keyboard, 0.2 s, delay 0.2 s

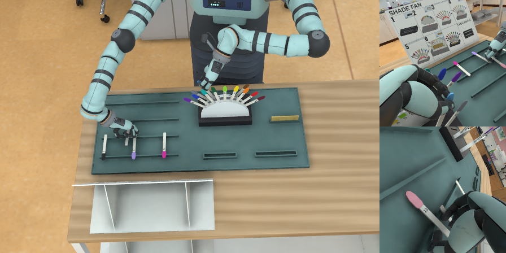R -325 1587 1062, 0 98 -19, 100 0 1, 10, tips 14 23 91, 15 55 91, 5 36 62. L -42 1441 1194, -50 86 13, 11 -8 99, 0, tips 13 -34 103, 18 -46 102, 3 -45 101. Base. Camera 1605, -5 82 57, 100 6 0

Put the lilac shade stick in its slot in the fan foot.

L> d1 f2
